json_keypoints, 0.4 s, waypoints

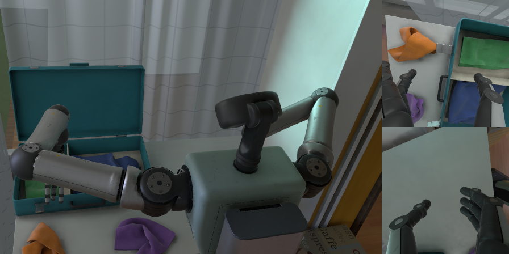R 379 -238 164, 10 -20 -98, -98 16 -14, 59, tips 0 -39 145, 23 38 147, 0 38 146, -23 38 147. L 473 531 197, 2 15 -99, 100 7 3, 118, tips 0 69 146, 23 -102 129, 0 -67 147, -23 -102 129. Base. Camera -670 447 1320, 76 -28 -59, -26 -96 13
{"right": {"points": [366.8, -214.1, 280.7, 418.0, -244.1, 169.1, 340.5, -231.2, 158.2], "thumb": [0.0, -39.4, 145.0], "index": [23.0, 37.9, 146.7], "middle": [0.0, 37.7, 146.5], "ring": [-23.0, 37.6, 146.7]}, "left": {"points": [471.5, 512.6, 315.7, 542.3, 535.8, 198.9, 404.3, 525.5, 195.2], "thumb": [0.0, 69.1, 145.5], "index": [23.0, -102.3, 129.2], "middle": [0.0, -67.0, 147.1], "ring": [-23.0, -102.3, 129.4]}, "base": [0.0, 0.0, 0.000]}

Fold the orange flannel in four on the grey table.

{"right": {"points": [365.1, -214.5, 281.0, 417.5, -244.0, 169.6, 339.3, -230.6, 158.2], "thumb": [0.0, -39.8, 145.0], "index": [23.0, 38.2, 146.7], "middle": [0.0, 38.5, 146.5], "ring": [-23.0, 38.4, 146.8]}, "left": {"points": [438.2, 517.2, 311.4, 494.5, 545.8, 195.2, 388.9, 511.8, 188.9], "thumb": [0.0, 57.6, 144.5], "index": [23.0, -102.7, 128.9], "middle": [0.0, -50.0, 146.1], "ring": [-23.0, -102.9, 129.4]}, "base": [0.3, 0.1, 0.000]}
